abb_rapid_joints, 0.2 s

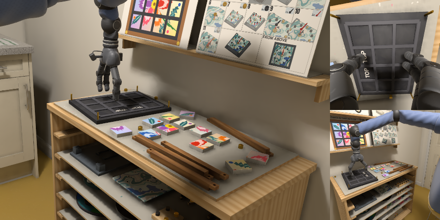R joints 107 15 -116 94 -67 15 104, 787 12 85, -1 1 -100, 44 90 0, 106, tips 0 -67 178, 15 61 178, -15 61 178. Torso joints 641. Base. Camera -245 -902 493, 80 50 -33, 55 -83 7
MoveAbsJ [107.2,15.3,-116.2,94.1,-67.1,15.3,104.2], vmax, fine, tool0;
g_MoveTo 105.8;
Set_thumb [0.0,-66.8,177.6];
Set_index [15.2,61.4,178.3];
Set_middle [-15.2,61.4,178.3];
Set_torso [640.5];
Set_base [0.0,0.0,0.0];

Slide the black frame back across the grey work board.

MoveAbsJ [107.6,15.3,-117.2,94.2,-66.1,15.3,104.4], vmax, fine, tool0;
g_MoveTo 104.4;
Set_thumb [0.0,-66.8,176.6];
Set_index [15.2,65.4,178.3];
Set_middle [-15.2,65.4,178.3];
Set_base [-0.2,0.0,0.0];
